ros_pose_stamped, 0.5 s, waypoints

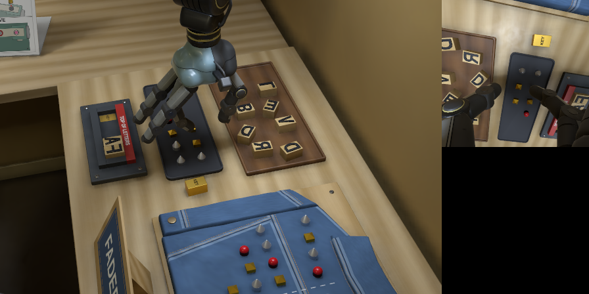R 618 251 72, -1 0 -100, -92 -40 1, 49, tips 0 -37 176, 30 124 157, 0 35 178, -30 124 157. Camera 709 -760 873, -5 76 -65, 100 4 -2
pose: {position: {x: 0.6178, y: 0.2510, z: 0.0724}, orientation: {x: 0.835, y: -0.550, z: -0.005, w: 0.004}}
gripper: {position: 0.0486}
thumb: {thumb_x: 0.0000, thumb_y: -0.0370, thumb_z: 0.1759}
index: {index_x: 0.0303, index_y: 0.1244, index_z: 0.1569}
middle: {middle_x: 0.0000, middle_y: 0.0350, middle_z: 0.1780}
ring: {ring_x: -0.0303, ring_y: 0.1244, ring_z: 0.1571}

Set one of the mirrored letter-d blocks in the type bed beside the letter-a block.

pose: {position: {x: 0.7838, y: 0.2477, z: 0.0523}, orientation: {x: 0.859, y: -0.512, z: -0.003, w: 0.000}}
gripper: {position: 0.0487}
thumb: {thumb_x: 0.0000, thumb_y: -0.0373, thumb_z: 0.1759}
index: {index_x: 0.0303, index_y: 0.1247, index_z: 0.1571}
middle: {middle_x: 0.0000, middle_y: 0.0351, middle_z: 0.1779}
ring: {ring_x: -0.0303, ring_y: 0.1243, ring_z: 0.1572}
